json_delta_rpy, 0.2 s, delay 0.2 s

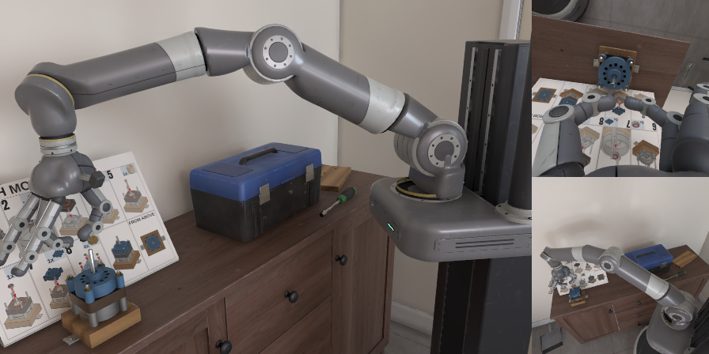R 780 109 183, 0 0 -100, 63 77 0, 12, tips 0 -19 158, 30 122 159, 0 16 160, -30 125 157. Base. Camera 473 915 555, -7 -95 -31, -100 8 -3

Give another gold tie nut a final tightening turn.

{"arm": {"position": {"x": 2.4, "y": 0.0, "z": -4.5}, "rotation": {"roll": 0.0, "pitch": 0.0, "yaw": 8.5}}}
